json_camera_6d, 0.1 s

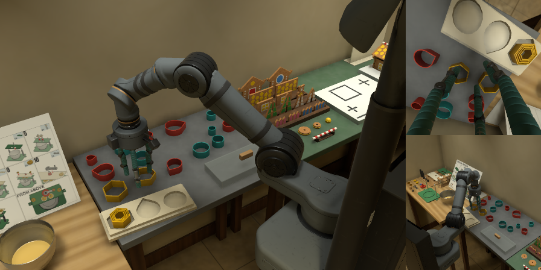R -205 126 1286, 3 80 60, 14 59 -79, 68. Base. Camera 944, -2 -79 -61
{"arm": {"position": [-0.205, 0.126, 1.286], "rotation": [0.989, -0.107, 0.098, 0.142, 0.590, -0.795], "gripper": 0.068}, "base": [0.000, 0.000, 0.000]}

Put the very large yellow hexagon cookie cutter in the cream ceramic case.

{"arm": {"position": [-0.195, 0.110, 1.323], "rotation": [0.981, -0.138, 0.139, 0.194, 0.584, -0.789], "gripper": 0.068}, "base": [0.000, 0.000, 0.000]}
